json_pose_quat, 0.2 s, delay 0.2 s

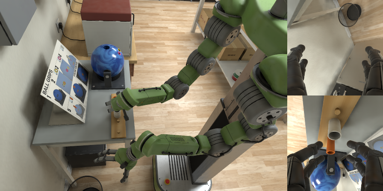R 540 -62 121, 24 -50 -83, 90 43 0, 52, tips 19 -34 147, 18 34 146, -18 34 146, -18 -34 147. L 539 260 90, 57 7 -82, -77 41 -49, 126, tips 18 74 147, 18 -74 147, -18 -74 147, -18 74 147. Camera 475 542 933, -8 -64 -77, -100 2 9
{"right": {"position": [0.540, -0.062, 0.121], "rotation": [0.244, 0.511, 0.810, -0.155], "gripper": 0.052, "thumb": [0.019, -0.034, 0.147], "index": [0.018, 0.034, 0.146], "middle": [-0.018, 0.034, 0.146], "ring": [-0.018, -0.034, 0.147]}, "left": {"position": [0.539, 0.260, 0.090], "rotation": [0.269, -0.529, 0.794, -0.132], "gripper": 0.126, "thumb": [0.018, 0.074, 0.147], "index": [0.018, -0.074, 0.147], "middle": [-0.018, -0.074, 0.147], "ring": [-0.018, 0.074, 0.147]}}

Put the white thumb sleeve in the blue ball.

{"right": {"position": [0.544, -0.072, 0.084], "rotation": [0.244, 0.511, 0.810, -0.154], "thumb": [0.019, -0.034, 0.146], "index": [0.018, 0.035, 0.146], "ring": [-0.018, -0.034, 0.146]}}
